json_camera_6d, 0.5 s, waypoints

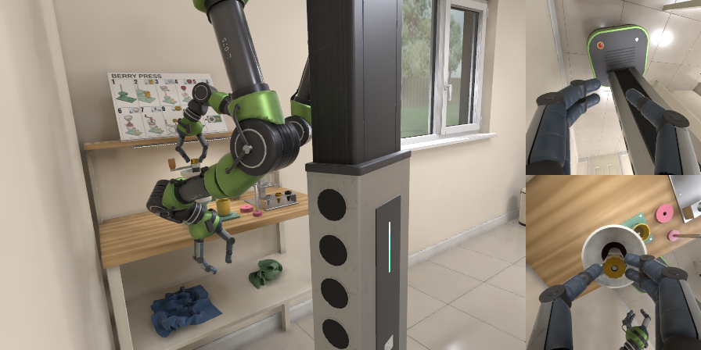R -255 -63 1117, 6 94 34, 99 -9 8, 31, tips 0 -24 145, 12 23 147, -12 23 147. L -119 243 832, 32 93 15, 80 -35 49, 34, tips 0 26 145, 12 -25 146, -12 -25 146. Base. Camera 1255, -7 -98 -18
{"right": {"position": [-0.255, -0.063, 1.117], "rotation": [-0.102, -0.336, 0.936, 0.993, -0.092, 0.075], "gripper": 0.031, "thumb": [0.000, -0.024, 0.145], "index": [0.012, 0.023, 0.147], "middle": [-0.012, 0.023, 0.147]}, "left": {"position": [-0.119, 0.243, 0.832], "rotation": [-0.510, 0.033, 0.859, 0.798, -0.355, 0.488], "gripper": 0.034, "thumb": [0.000, 0.026, 0.145], "index": [0.012, -0.025, 0.146], "middle": [-0.012, -0.025, 0.146]}, "base": [0.000, 0.000, 0.000]}

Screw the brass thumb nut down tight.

{"right": {"position": [-0.253, -0.065, 1.117], "rotation": [-0.923, -0.172, 0.344, 0.374, -0.192, 0.907], "gripper": 0.031, "thumb": [0.000, -0.024, 0.145], "index": [0.012, 0.023, 0.147], "middle": [-0.012, 0.023, 0.147]}, "left": {"position": [-0.119, 0.243, 0.832], "rotation": [-0.510, 0.034, 0.859, 0.798, -0.354, 0.488], "gripper": 0.034, "thumb": [0.000, 0.026, 0.145], "index": [0.012, -0.025, 0.146], "middle": [-0.012, -0.025, 0.146]}, "base": [0.000, 0.000, 0.000]}
